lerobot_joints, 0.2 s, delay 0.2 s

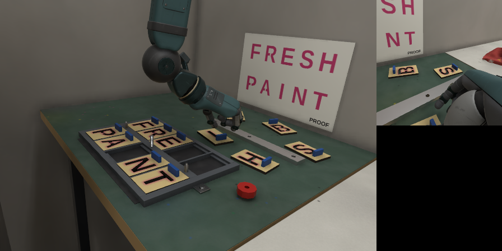R joints 63 86 101 -58 50, 323 -430 45, 58 -11 -81, -18 -98 0, 19, tips 16 23 124, 16 70 125, 6 44 74. Torso joints 914. Base. Camera -320 -415 285, 93 11 -36, 14 -99 5
{"j1.pos": 62.6, "j2.pos": 86.5, "j3.pos": 101.2, "j4.pos": -57.5, "j5.pos": 50.3, "grip.pos": 20, "thumb_x.pos": 15.5, "thumb_y.pos": 22.8, "thumb_z.pos": 124.3, "index_x.pos": 15.5, "index_y.pos": 70.3, "index_z.pos": 125.1, "middle_x.pos": 6.3, "middle_y.pos": 43.6, "middle_z.pos": 74.3, "t1.pos": 914.0, "forward.pos": 0.0, "left.pos": 0.0, "turn_left.pos": 0.0}

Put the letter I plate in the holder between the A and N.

{"j1.pos": 62.7, "j2.pos": 89.8, "j3.pos": 97.7, "j4.pos": -57.3, "j5.pos": 50.3, "grip.pos": 20, "thumb_x.pos": 15.7, "thumb_y.pos": 22.6, "thumb_z.pos": 124.3, "index_x.pos": 15.4, "index_y.pos": 70.4, "index_z.pos": 125.1, "middle_x.pos": 6.2, "middle_y.pos": 43.5, "middle_z.pos": 74.3, "t1.pos": 914.0, "forward.pos": 0.0, "left.pos": 0.0, "turn_left.pos": 0.0}
